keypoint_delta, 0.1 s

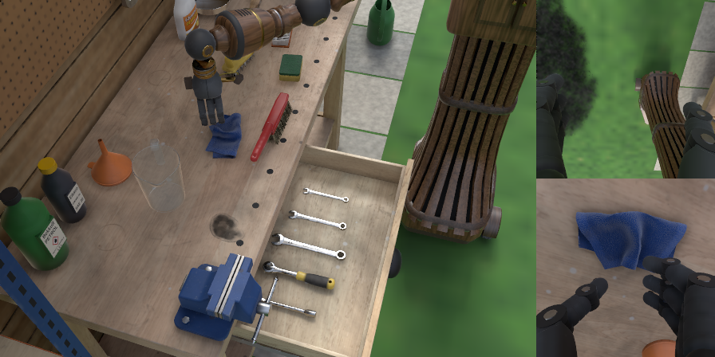R -206 1095 1111, 1 100 -1, 12 -1 -99, 39, tips 0 -29 145, 23 27 146, 0 27 147, -23 27 147. L 860 896 853, 0 100 0, -95 0 32, 126, tips 0 76 145, 23 -74 147, 0 -74 147, -23 -74 147. Camera 1350, -4 78 62, 100 5 0

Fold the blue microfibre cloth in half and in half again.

R499503503497500490505500511t500505499i500497500m500497500r500497499 L500500500
